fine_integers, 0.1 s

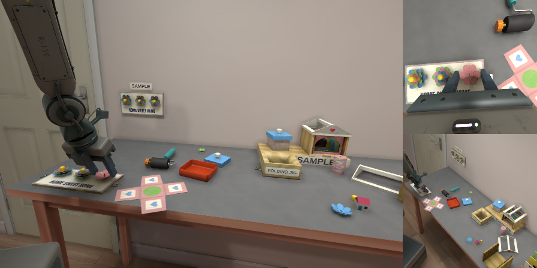R 436 -136 32, 40 -17 -90, -39 -92 0, 51. Base. Camera -142 -286 294, 94 -23 -26, -23 -97 2
43550,-13602,3174,29135,-5996,6750,5079,0,0,0

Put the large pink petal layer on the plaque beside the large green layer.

43552,-13628,2898,29135,-5991,6758,5061,-3,0,0
